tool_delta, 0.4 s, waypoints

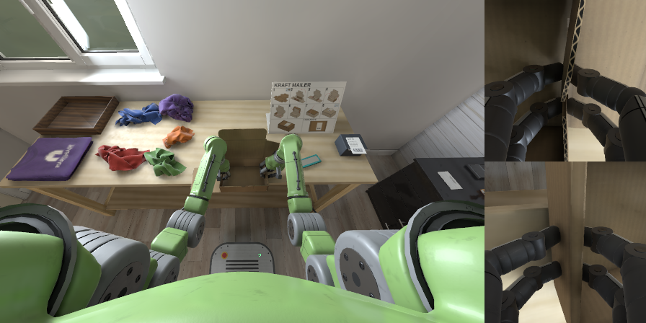R 123 745 391, -28 96 -1, -96 -28 -3, 3, tips 18 -9 142, 18 10 143, -18 10 144, -18 -10 143. L -107 765 389, 0 100 0, -100 0 -4, 0, tips 18 5 146, 18 -7 145, -18 -6 146, -18 6 145. Base. Head 0 58. Camera 1599, 0 85 53, 100 0 0

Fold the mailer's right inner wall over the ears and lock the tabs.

R500500500493500500497t500520488i500468478m500466476r500533478 L501501504500501501500t502471480i499541469m499543467r499457463 B500500500
